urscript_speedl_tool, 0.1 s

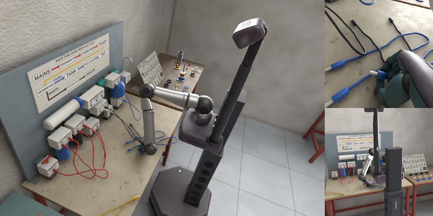R 1 1158 984, -45 88 17, 33 -1 94, 0, tips 17 44 104, 19 52 106, 7 46 63, -10 43 57, -22 42 51. Base. Camera 1161, 9 62 78, 99 -14 0

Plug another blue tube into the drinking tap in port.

speedl(in_tool([0.032, -0.092, -0.025, 0.30, 0.07, -0.59]), a=5)
rq_move(255)
set_thumb([-0.002, 0.007, 0.014])
set_index([0.000, 0.000, 0.000])
set_middle([0.000, 0.000, 0.000])
set_ring([0.000, 0.000, 0.000])
set_little([0.000, 0.000, 0.000])
set_base([0.000, 0.000, 0.00])
